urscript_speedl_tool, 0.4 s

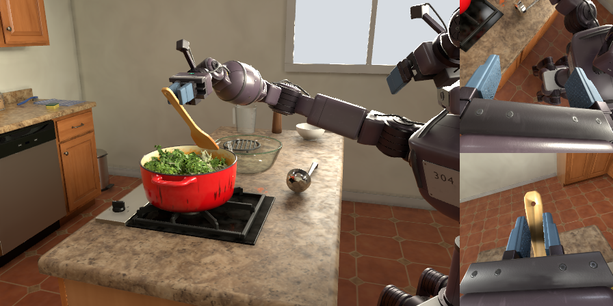R -130 141 921, -39 21 -90, -92 1 40, 21. L 381 92 785, -12 60 79, 98 -8 21, 94. Camera 1436, 0 30 95, 100 0 0

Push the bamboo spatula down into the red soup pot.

speedl(in_tool([0.000, 0.000, 0.000, 0.00, 0.00, 0.00]), a=5) # right
rq_move(254) # right
speedl(in_tool([0.000, 0.000, 0.000, 0.00, 0.00, 0.00]), a=5) # left
rq_move(0) # left
